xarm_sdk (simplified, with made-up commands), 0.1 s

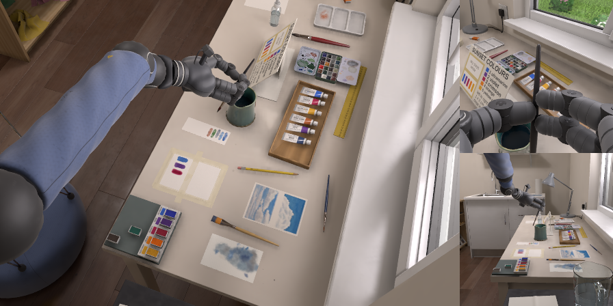R 883 123 971, 78 39 -48, 45 -89 0, 0, tips 0 -12 158, 15 8 161, -15 9 161. Base. Camera 864 -618 1823, 0 52 -85, 100 6 4
arm.set_servo_cartesian([882.6, 123.3, 970.9, -179.8, -61.3, 26.4])
arm.set_gripper_position(0)
arm.move_thumb(0.0, -12.0, 158.1)
arm.move_index(15.2, 8.5, 160.9)
arm.move_middle(-15.2, 9.4, 161.0)
base.move(0.0, 0.0, 0.0)

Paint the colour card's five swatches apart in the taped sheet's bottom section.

arm.set_servo_cartesian([913.4, 165.7, 983.4, -178.8, -67.7, 24.0])
arm.move_thumb(0.0, 6.8, 139.3)
arm.move_index(15.2, -3.8, 153.7)
arm.move_middle(-15.2, -0.6, 157.3)
